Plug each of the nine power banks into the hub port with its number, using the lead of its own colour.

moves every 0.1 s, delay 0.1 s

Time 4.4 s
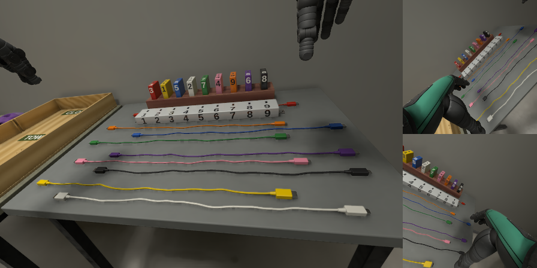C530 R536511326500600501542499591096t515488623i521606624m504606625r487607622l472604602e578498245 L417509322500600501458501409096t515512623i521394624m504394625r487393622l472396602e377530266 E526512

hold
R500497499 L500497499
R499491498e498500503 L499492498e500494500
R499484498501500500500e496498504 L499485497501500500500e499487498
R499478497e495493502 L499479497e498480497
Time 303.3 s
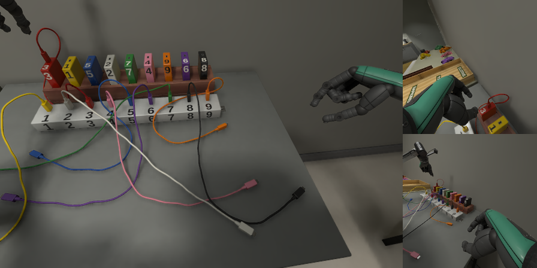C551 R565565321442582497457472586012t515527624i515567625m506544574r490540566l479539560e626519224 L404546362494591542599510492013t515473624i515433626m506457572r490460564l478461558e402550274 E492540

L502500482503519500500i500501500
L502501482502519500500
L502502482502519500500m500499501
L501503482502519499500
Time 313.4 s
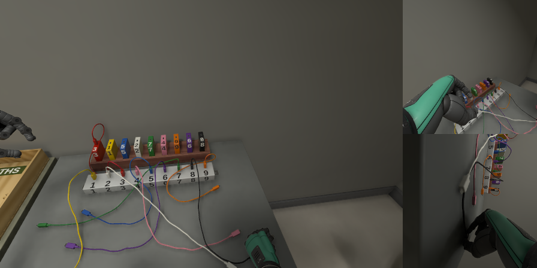C540 R551659309562562547440499580005t515533624i515562624m506544574r490540565l479539559e606579262 L410566323557582511478528407013t515473624i515433626m506456574r490460566l478461560e387581228 E492540

R501504498498500500500t502513495i503485495m500500497r500500497l501501497
Rt501511496m500500497r500500497l501500497
Rt501511496m500500497l500500498
R501503497m500500497r500500497l500500498
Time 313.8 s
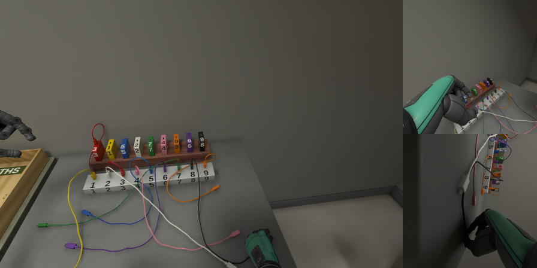C540 R551659309562562547440499580001t515537622i516561624m506544570r491540561l479540555e606579262 L410566323557582511478528406013t515473624i515433626m506456574r490460566l478461560e387581228 E492540

R501498497m500500497l500500498
R501492498m500500497r499501497l500501498
R501486499
R500484500t501507498i500491497m500500497l500501498
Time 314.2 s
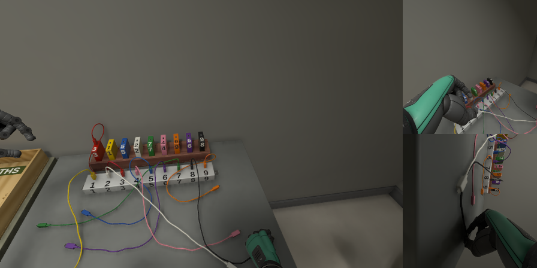C540 R551657308562563546440500580001t515536623i517560624m507544566r490540558l479540553e607578261 L410566323557582511478528406013t515473624i515433626m506456574r490460566l478461560e387580227 E492540

R500489500t501502500i500495499m500500497r500501499
Rl500501499
Rt501504499i500496499m500501499r500502499
Rt501506499i500495499
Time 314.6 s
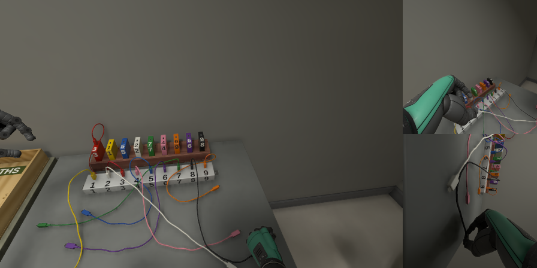C540 R551653308562563546440500580003t515534624i516559624m507544563r490541557l478541551e609576261 L410566323557582511478528406013t515473624i515433626m506456574r490460566l478461560e387580228 E492540

hold
hold
hold
Rt500506498i501493498
hold
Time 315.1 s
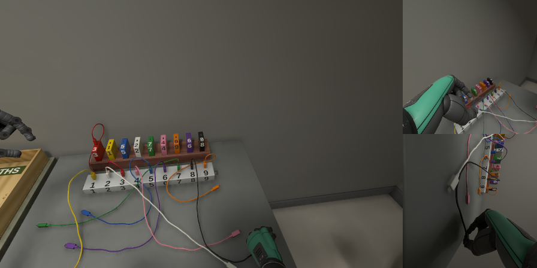C540 R551653308562563546440500580002t515535624i516560625m507545563r490543556l478542551e609577261 L410566323557582511478528406013t515473624i515433626m506456574r490460566l478461560e387581228 E492540

hold
R499492500t501509497i502490497
R498483502t501510497
R495471508499501503500
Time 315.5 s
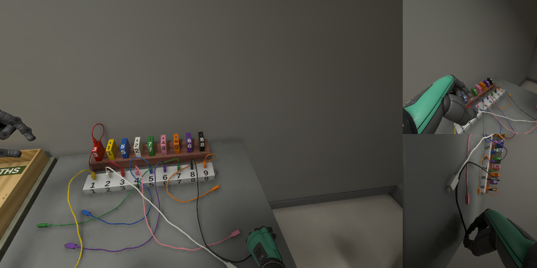C540 R551652308562563546440500580002t515535624i516560625m507545563r490543556l478542551e609576261 L410566323557582511478528406013t515473624i515433626m506456574r490460566l478461560e387580228 E492540

R492463514498502506500i501490497e508484507
R486460520498503509500e505485511
R482463526497504511500
R480464529497504512500
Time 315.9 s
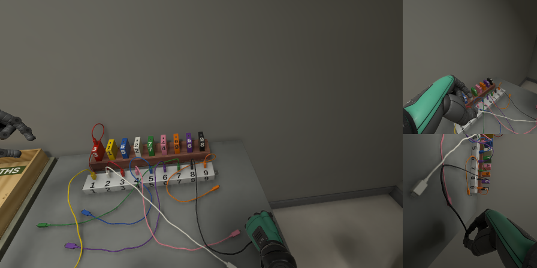C540 R546637314557570543442497582002t515535624i516560625m507545563r490543556l478542551e612570265 L410566323557582511478528406013t515473624i515433626m506456574r490460566l478461560e387580228 E492540

R480464529497504512500
R480464528497504513500
R480465528496504513500
R480465529497504513500
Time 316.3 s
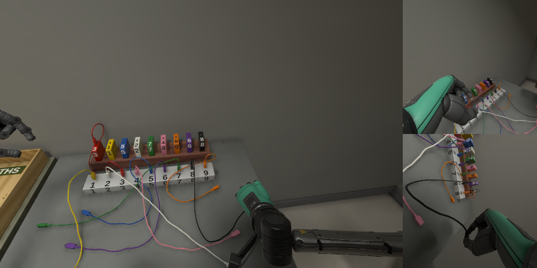C540 R538623326545581536449491585002t515535624i516560625m507545563r490543556l478542551e611567270 L410566323557582511478528406013t515473624i515433626m506456574r490460566l478461560e387580228 E492540

R480465529497504513500
R480465529497504512500
R480465529497504512500e488495520
R481465529497504512500
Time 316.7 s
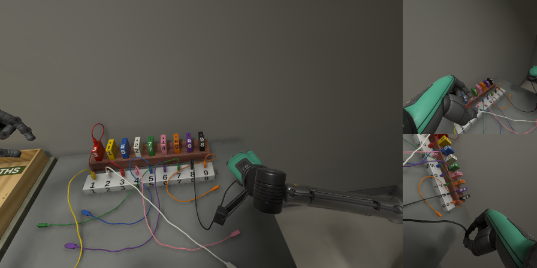C540 R530610336534589531455486588002t515535624i516560625m507545563r490543556l478542551e608566275 L410566323557582511478528406013t515473624i515433626m506456574r490460566l478461560e387580228 E492540

R482467527497504512500
R486475520497503510500
R491483513499502507500
R496491507500501503500
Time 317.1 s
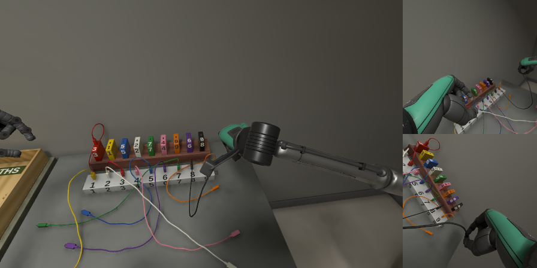C540 R523597347520595525462484591002t515535624i516560625m507545563r490543556l478542551e603565283 L410566323557582511478528406013t515473624i515433626m506456574r490460566l478461560e387580227 E492540

hold
hold
hold
hold
